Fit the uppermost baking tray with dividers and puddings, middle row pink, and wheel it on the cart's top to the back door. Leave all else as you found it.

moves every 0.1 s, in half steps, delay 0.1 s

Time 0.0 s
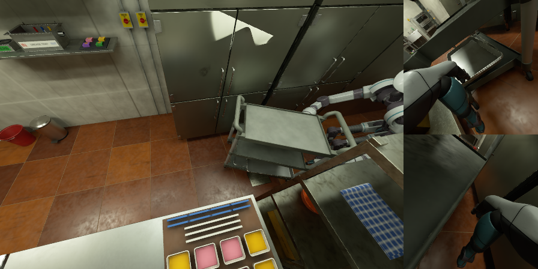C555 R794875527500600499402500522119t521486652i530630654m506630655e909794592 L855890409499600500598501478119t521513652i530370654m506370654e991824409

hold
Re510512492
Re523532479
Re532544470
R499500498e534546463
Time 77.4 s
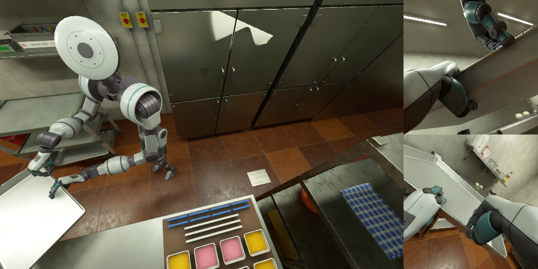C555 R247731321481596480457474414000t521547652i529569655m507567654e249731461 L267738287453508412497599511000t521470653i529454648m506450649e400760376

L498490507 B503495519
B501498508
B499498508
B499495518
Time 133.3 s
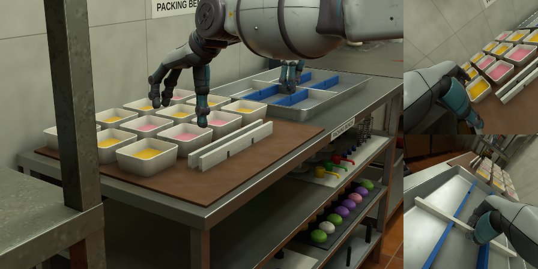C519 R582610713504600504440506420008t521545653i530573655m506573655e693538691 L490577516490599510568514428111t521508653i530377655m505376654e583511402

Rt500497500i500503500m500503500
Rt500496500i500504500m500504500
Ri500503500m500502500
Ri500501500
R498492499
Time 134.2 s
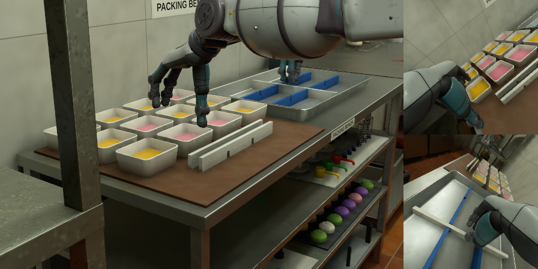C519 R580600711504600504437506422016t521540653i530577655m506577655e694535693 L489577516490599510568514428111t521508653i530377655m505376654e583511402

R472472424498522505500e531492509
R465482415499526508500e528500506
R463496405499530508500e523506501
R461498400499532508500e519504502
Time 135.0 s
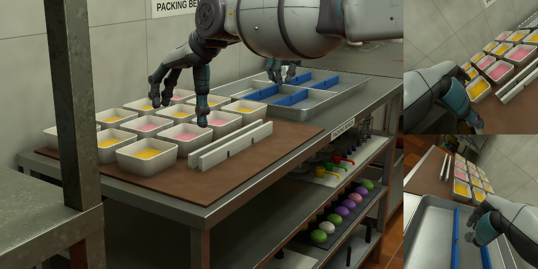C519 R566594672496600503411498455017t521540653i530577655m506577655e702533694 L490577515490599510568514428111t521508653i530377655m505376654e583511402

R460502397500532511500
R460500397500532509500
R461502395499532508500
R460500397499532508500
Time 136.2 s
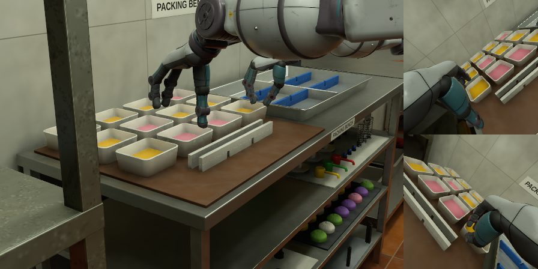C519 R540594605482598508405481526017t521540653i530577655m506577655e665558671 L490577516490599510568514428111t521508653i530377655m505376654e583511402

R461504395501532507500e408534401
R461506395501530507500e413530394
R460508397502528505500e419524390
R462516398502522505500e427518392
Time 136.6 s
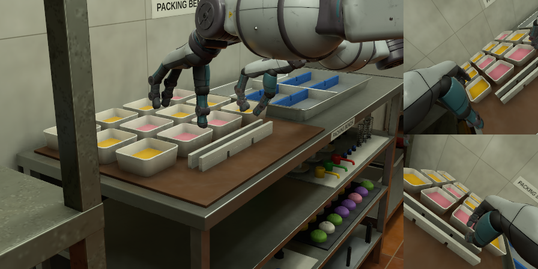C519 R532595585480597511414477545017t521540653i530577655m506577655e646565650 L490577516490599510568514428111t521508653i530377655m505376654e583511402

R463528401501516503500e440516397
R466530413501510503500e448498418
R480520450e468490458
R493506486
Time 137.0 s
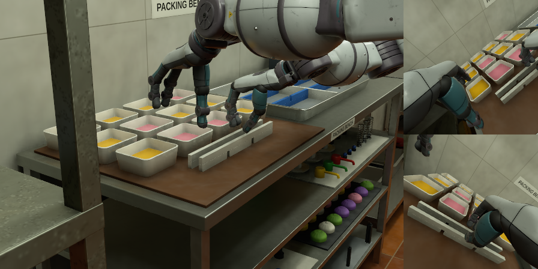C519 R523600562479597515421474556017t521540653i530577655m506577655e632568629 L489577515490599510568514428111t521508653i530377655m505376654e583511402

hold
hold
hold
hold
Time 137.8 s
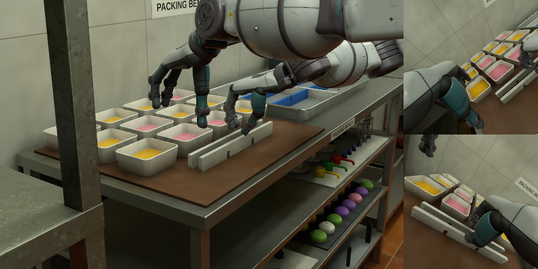C519 R523600562478597515421474556017t521540653i530577655m506577655e631567627 L490577515490599510568514428111t521508653i530377655m505376654e583511402

R503516499
R503530497
R504530495
R504522495
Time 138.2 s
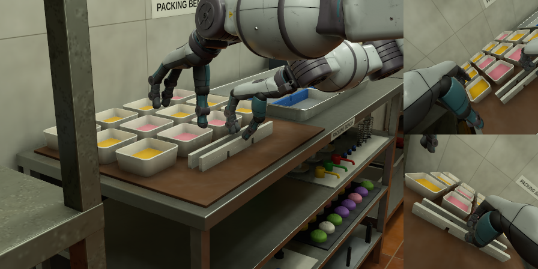C519 R524605562479597515421474556017t521540653i530577655m506577655e632569627 L490577516490599510568514428111t521508653i530377655m505376654e583511402

R507514494
R512510492
R510514493
R506520496e502502501
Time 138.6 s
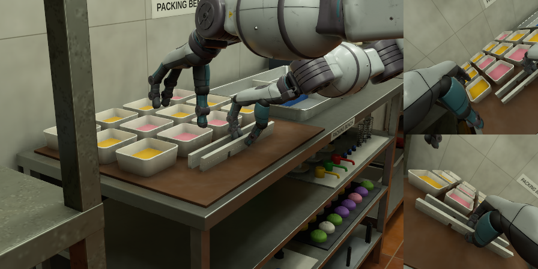C519 R525608560478597515421474556017t521540653i530577655m506577655e633571626 L490577516490599510568514428111t521508653i530377655m505376654e583511402

R503516499e499500502
R500504500
hold
hold
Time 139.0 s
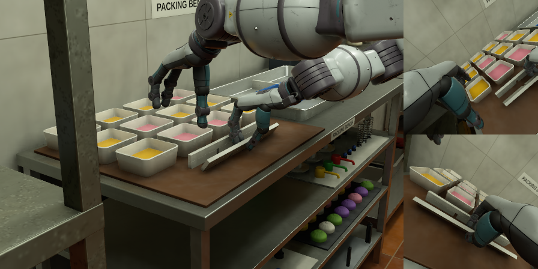C519 R526610560479597515421474556017t521539653i530577655m506577655e633572626 L490577516490599510568514428111t521508653i530377655m505376654e583511402

hold
hold
hold
hold
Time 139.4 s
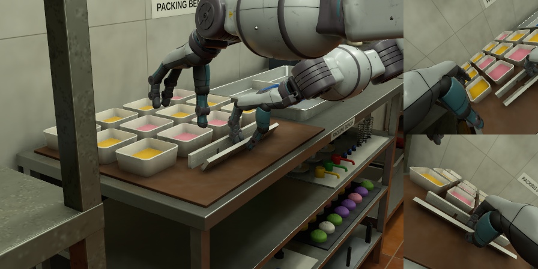C519 R526610560478597515421474556017t521539653i530577655m506577655e633572626 L490577516490599510568514428111t521508653i530377655m505376654e583511402

hold
Rt500504500i500495500m500496500
Rt500505500i500494500m500494500
Rt500505500i500494500
Rt500502500i500493500m500494500
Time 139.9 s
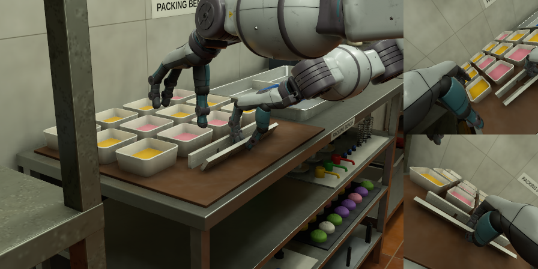C519 R526610560478597515421474556011t521542653i530573655m506574655e633572626 L490577516490599510568514428111t521508653i530377655m505376654e583511402

Rt500505499i500496499m500498499
Rt501513495i500492496m500496497
Rt502522492i499488494m501495496
Rt502522492i499486494m501493497
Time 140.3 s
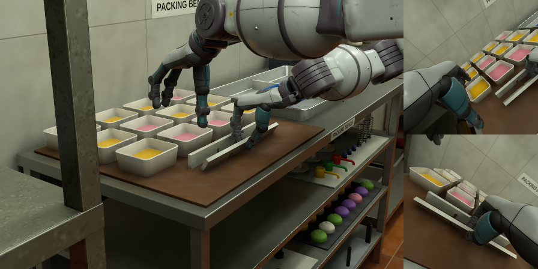C519 R526610560478597515421474556007t521543653i530570655m505571655e633571626 L490577516490599510568514428111t521508653i530377655m505376654e583511402

R502488501i499485494
R505470498
R505450498500498500500m500492496
R507438503
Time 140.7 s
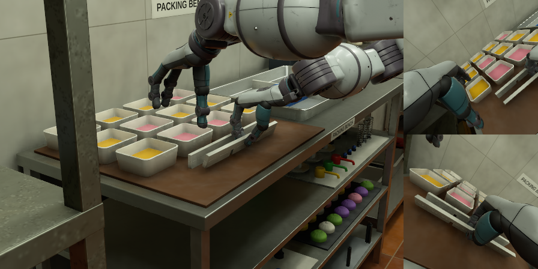C519 R526607560478597514421474556005t521546652i530571655m506572655e633571626 L489577516490599510568514428111t521508653i530377655m505376654e583511402

R513436515501494498500e496472529
R517446531500488496500e507470549
R517456551500482496500e524472570
R522472571500476496500e543476586
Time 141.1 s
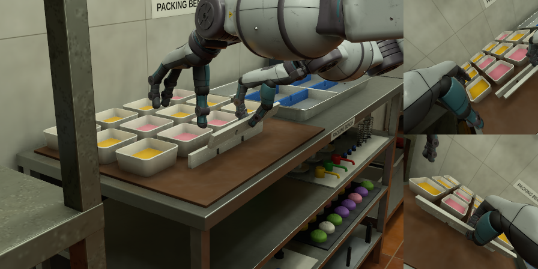C519 R529594563479597514418475551005t521546652i530571655m506571654e633566633 L489577515490599510568514428111t521508653i530377655m505376654e583511402

R523484587501470494500e559476600
R525492598501466494500e572472606
R527498603501464494500e581470605
R526500605500464491500e586464599
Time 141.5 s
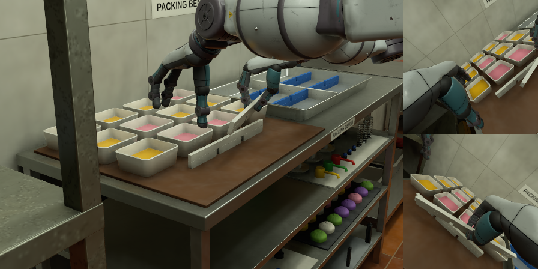C519 R534590580480597510408478532005t521546652i530571655m506571654e644560653 L490577516490599510568514428111t521508653i530377655m505376654e583511402

R526500605500464491500e585460590
R525498603499464493500e584456583
R527502603499464493500e581454575
R526502605499466493500e578450567
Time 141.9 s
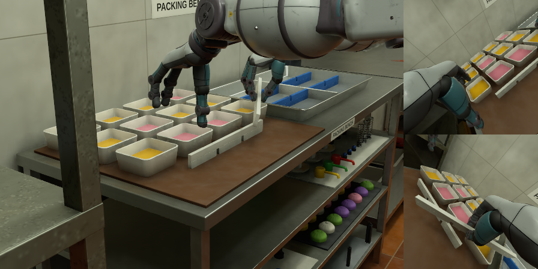C519 R539590600483598507402482509005t521546652i530571655m506571654e662552673 L489577516490599510568514428111t521508653i530377655m505376654e583511402

R526500605499466493500e571446557
R526500605500464491500
R524500604500464491500
R524500604499464493500
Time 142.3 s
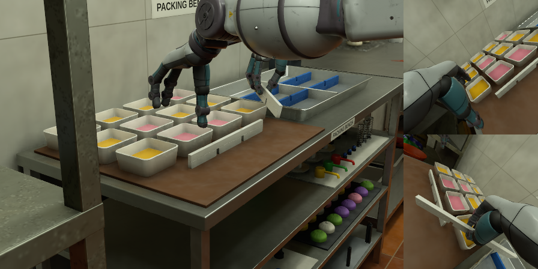C519 R545590624487599503403488480005t521546652i530571655m506571654e677541685 L490577516490599510568514428111t521508653i530377655m505376654e583511402

R526502605499464493500
R526500605501464494500
R524500604501464492500
R524502604500464491500
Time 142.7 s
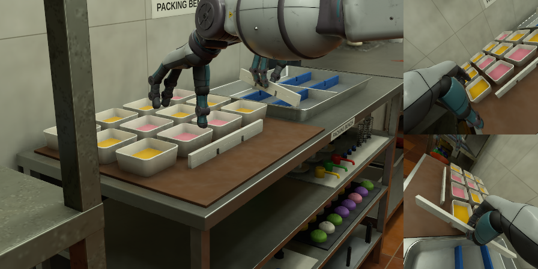C519 R551590647491600501411492455005t521546652i530571655m506571654e686534691 L490577516490599510568514428111t521508653i530377655m505376654e583511402

R523500602500464491500
R525500603501466492500e488492497
R525500603501466492500e478488495
R525500603501464492500e466490492
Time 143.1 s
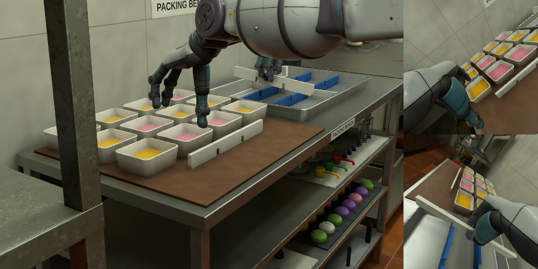C519 R556590669496600500426497433005t521546652i530571655m506571654e687533691 L490577516490599510568514428111t521508653i530377655m505376654e583511402

R518504578501472492500e466494492
R507502538500486496500e479494497
Re492496499
hold
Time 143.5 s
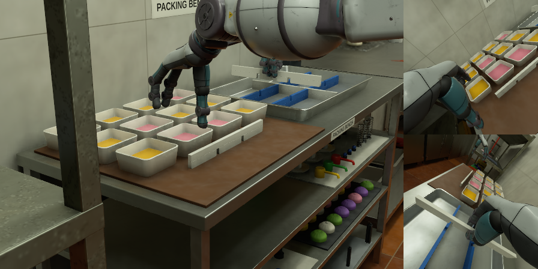C519 R560590685499600499441499420005t521546652i530571655m506571654e682531690 L489577516490599510568514428111t521508653i530377655m505376654e583511402

hold
Rt503518494
hold
hold
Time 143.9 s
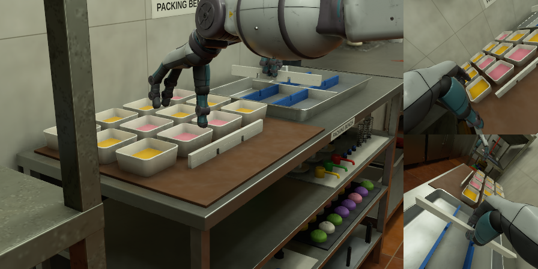C519 R560590685500600500441500420005t521546652i530571655m506571654e682531690 L490577515490599510568514428111t521508653i530377655m505376654e583511402

hold
R503526499506500496500
R503552497510500493500
R502566495510500493500
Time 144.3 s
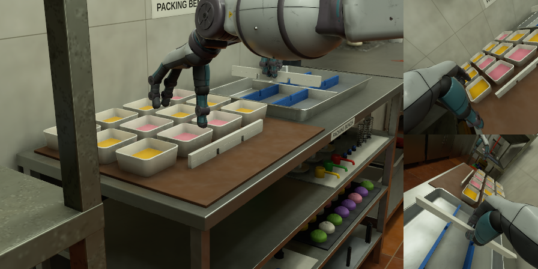C519 R560592685501600502441502420005t521546652i530571655m506571654e681532690 L490577516490599510568514428111t521508653i530377655m505376654e583511402

R501556498506498496500
R501534498503498497500
hold
hold
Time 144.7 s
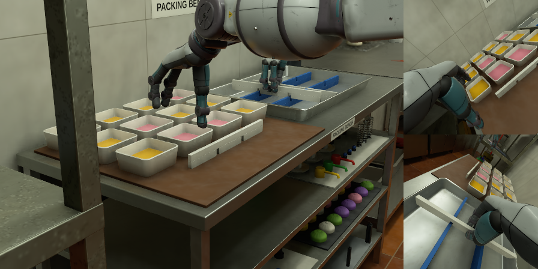C519 R561604684505600506441508419005t521546652i530571655m506571654e679536688 L489577516490599510568514428111t521508653i530377655m505376654e583511402

hold
hold
hold
hold
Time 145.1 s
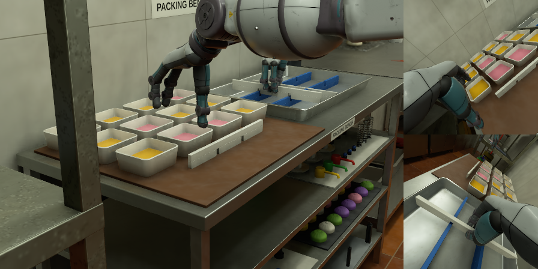C519 R561604684505600507441508419005t521546652i530571655m506571654e679536688 L490577515490599510568514428111t521508653i530377655m505376654e583511402

hold
R500508500
R498516499
R498520499e495502498
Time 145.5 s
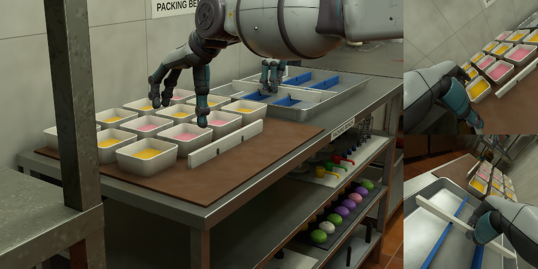C519 R561604684505600507441508419005t521546652i530571655m506571654e679536688 L490577516490599510568514428111t521508653i530377655m505376654e583511402

R498516499
R500514500
R501518498
R500518500
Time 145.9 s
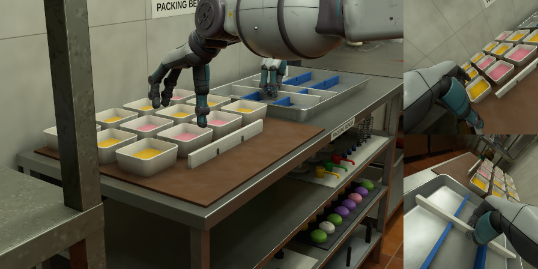C519 R561609684505600507441508419005t522546652i530571655m506571654e679537687 L489577516490599510568514428111t521508653i530377655m505376654e583511402

R500516500
hold
R500508500
hold
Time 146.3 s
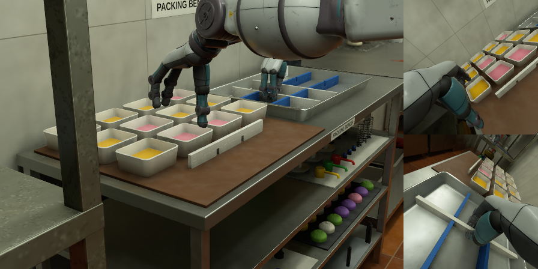C519 R561611684505600507441508419005t522546652i530571655m506571654e678538686 L490577515490599510568514428111t521508653i530377655m505376654e583511402

hold
R499500502
hold
hold
hold
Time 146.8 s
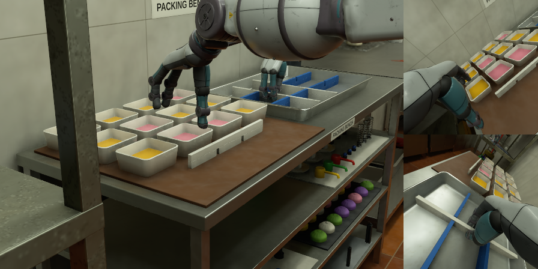C519 R561611685505600506441508419004t522546652i530571654m506571654e678538687 L490577515490599510568514428111t521508653i530377655m505376654e583511402

R500500500
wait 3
Rt501517494
Rt501508498i500493498m500497499
Rt501500500i500501500m500501500
Rt500499500
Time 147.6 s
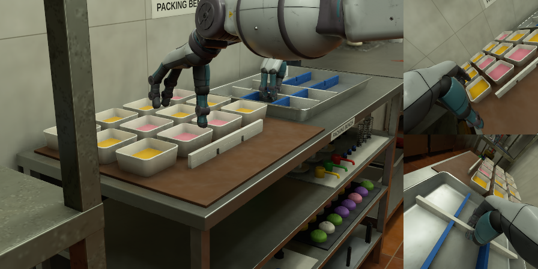C519 R561611685505600507441508419006t521545653i530571655m505571654e678538687 L490577516490599510568514428111t521508653i530377655m505376654e583511402

hold
Rt500499500i500500499m500501500
Rt500499500i500501500m500502500
Rt500498500i500503500m500503500
Rt500498500
hold
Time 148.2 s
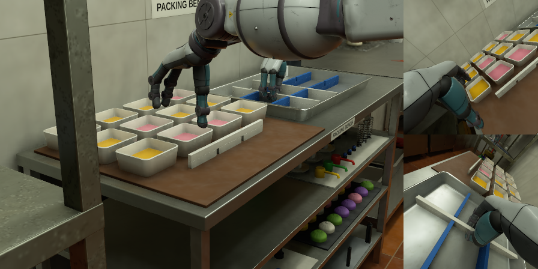C519 R561611685505600507441508419012t521542653i530574655m505575654e678538687 L490577516490599510568514428111t521508653i530377655m505376654e583511402

Ri500501500m500501500
R499476497t500499500
R499442493500502500500
R494426480501508503500
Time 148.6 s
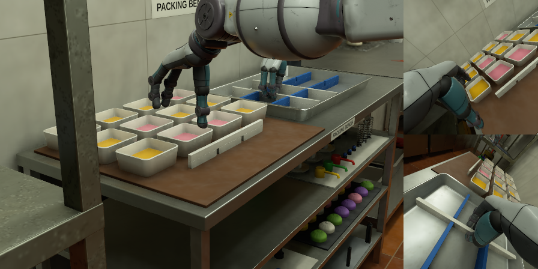C519 R560607684505600507441508419014t521541653i530576655m505576654e678538687 L489577516490599510568514428111t521508653i530377655m505376654e583511402

R488440462500516504500
R482462446498522505500e519486512
R476478435498528505500e516490509
R473490427499532508500e513496506
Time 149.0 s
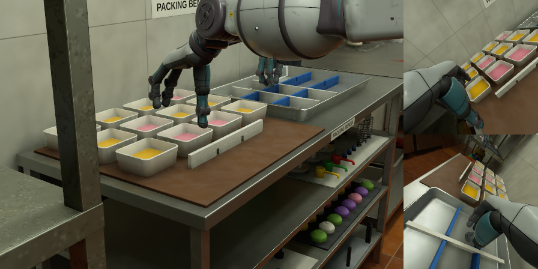C519 R558596677503600506433506426015t521541653i530576655m505576654e682533690 L490577515490599510568514428111t521508653i530377655m505376654e583511402

R470494419500534511500
R470500415498534510500
R469500412498536510500
R468500414498536510500
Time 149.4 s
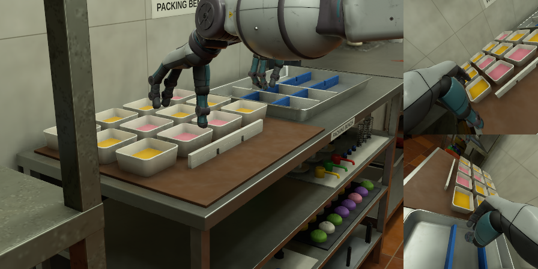C519 R551595657498600505414501448015t521541653i530576655m505576654e683533690 L490577516490599510568514428111t521508653i530377655m505376654e583511402

R468500414500534511500
R469502417500536511500e473514486
R470500415500536511500e467522481
R470500415500536511500e461534474
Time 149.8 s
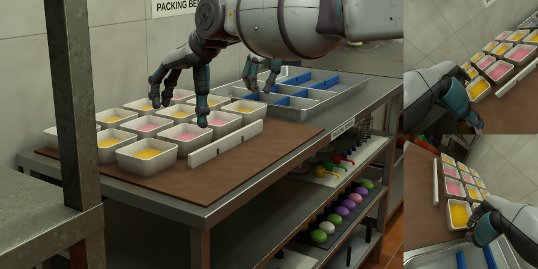C519 R544595639493600505404494473015t521541653i530576655m505576654e679535688 L490577516490599510568514428111t521508653i530377655m505376654e583511402

R468502414498536510500e454542465
R468500414500536511500
R468500414500536511500
R468502414500536509500
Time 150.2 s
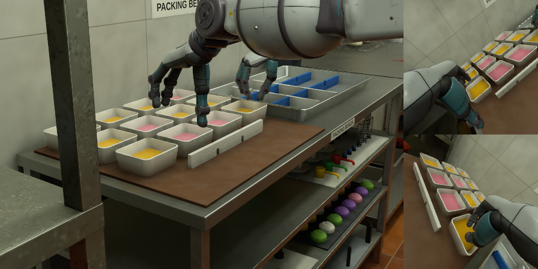C519 R538594622488599506401488496015t521541653i530576655m505576654e669543681 L490577516490599510568514428111t521508653i530377655m505376654e583511402

R467502416500536509500e431542437
R468502414500536509500e427536431
R468502414500536509500e426538424
R469502412500534509500e426536415
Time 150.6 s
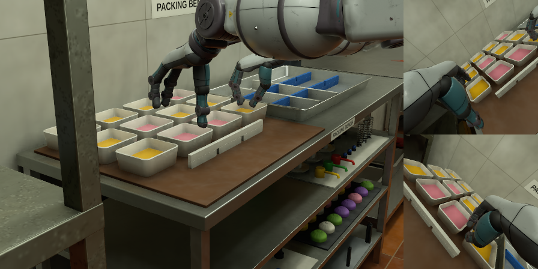C519 R530594601483598509405481526015t521541653i530576655m505576654e655552667 L490577516490599510568514428111t521508653i530377655m505376654e583511402

R469504412501534507500e426532409
R469506412501532507500e429526403
R469514412502528505500e434524401
R467522411502522505500e440520402
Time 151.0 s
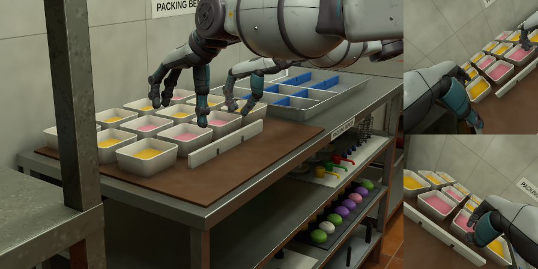C519 R523595583480597512416476548015t521541653i530576655m505576654e640559648 L490577516490599510568514428111t521508653i530377655m505376654e583511402

R466532409501514503500e448516405
R475528432502506501500
R489512471502502501500
R499502497
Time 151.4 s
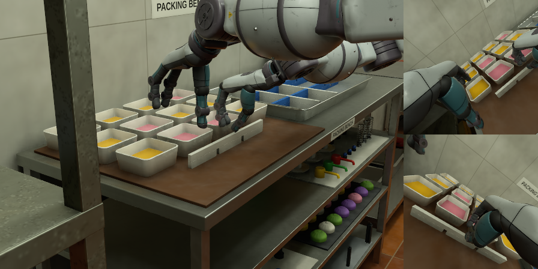C519 R517600566479597515421474555015t521541653i530576655m505576654e629563629 L489577515490599510568514428111t521508653i530377655m505376654e583511402

hold
hold
hold
hold
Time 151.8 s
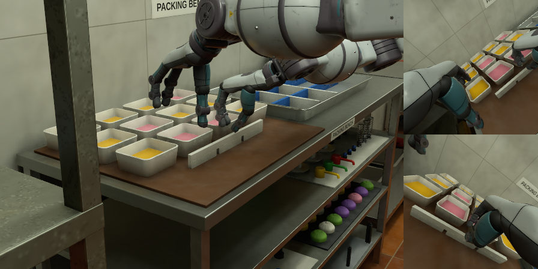C519 R517600567479597515421474555015t521541653i530576655m505576654e629563629 L490577516490599510568514428111t521508653i530377655m505376654e583511402

hold
R500502500
R502514501
R505528498
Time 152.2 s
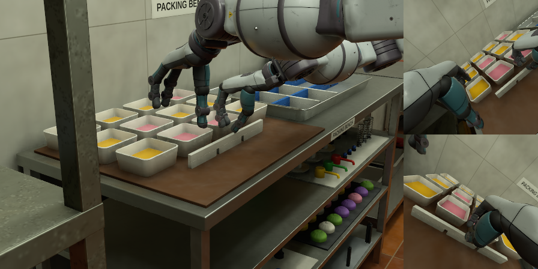C519 R517601567479597515421474555015t521541653i530576655m505576654e629563628 L490577515490599510568514428111t521508653i530377655m505376654e583511402

R505530498
R503522497
R507514494
R512512492
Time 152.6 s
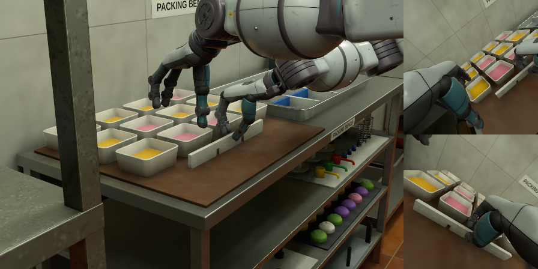C519 R518606566479597515421474555015t521541653i530576655m505576654e630566628 L490577516490599510568514428111t521508653i530377655m505376654e583511402

R510514493
R506518496
R503512499e500500500
hold
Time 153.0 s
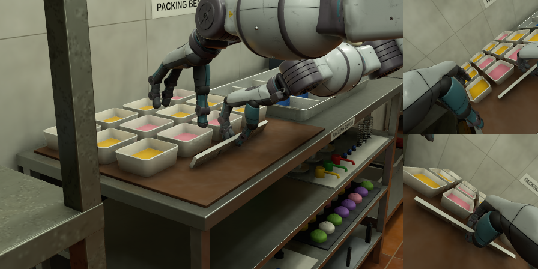C519 R520609565479597515421474555015t521541653i530576655m505576654e632568627 L490577516490599510568514428111t521508653i530377655m505376654e583511402

Rt500499500
hold
hold
hold
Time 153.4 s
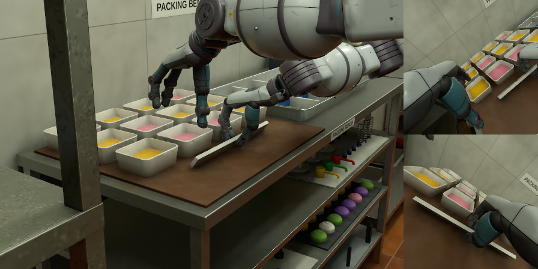C519 R520610565479597515421474555016t521540653i530576655m505576654e631568627 L490577516490599510568514428111t521508653i530377655m505376654e583511402

Rt500501500i500498500m500498500
Rt500504500i500495500m500495500
Ri500495500
Rt500504500i500495500m500495500
Rt500499500i500499500m500499500
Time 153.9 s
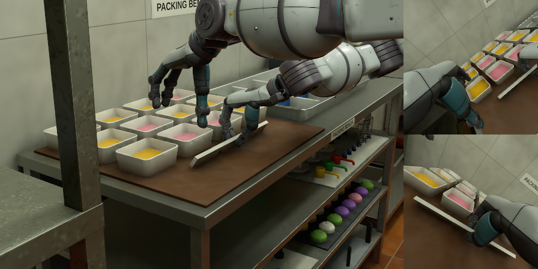C519 R520610565479597515421474555010t521541653i530572655m505572655e631568627 L490577516490599510568514428111t521508653i530377655m505376654e583511402

Rt501508498i500494498m501498499
Rt502517495i500490496m501495498
Rt502522492i500486494m501493496
R501496498t502520493
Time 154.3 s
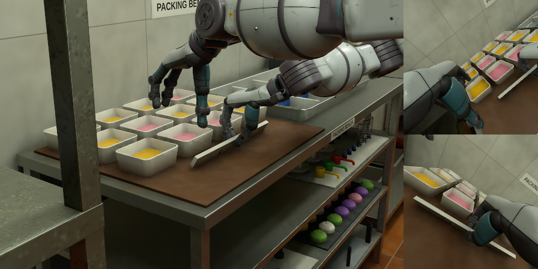C519 R520610565479597515421474555007t522543653i530570655m506571655e631568627 L490577516490599510568514428111t521508653i530377655m505376654e583511402

R502480496t502519493i499485494m500492496
R505458498t502518494
R510440502e494476515
R514436508500496500500e496472524
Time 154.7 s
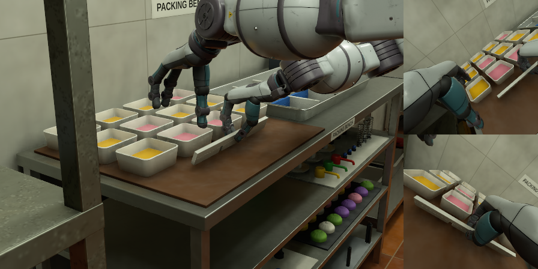C519 R520605564479597515421474555005t522546652i530570654m506571654e631567628 L489577516490599510568514428111t521508653i530377655m505376654e583511402

R520440524501492498500e507476540
R527452542500490496500e519480556
R534466563500486496500e537482575
R538478578500480496500e555482589
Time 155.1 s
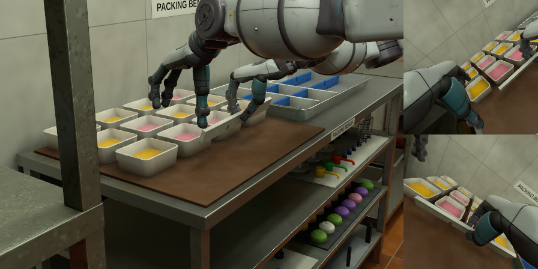C519 R525593569479597514418475551005t522545652i530570654m506571654e632561636 L490577515490599510568514428111t521508653i530377655m505376654e583511402

R543490591500478496500e570482598
R544496598501476494500e581482599
R546500601501476494500e588480598
R546500601500476496500e593474593
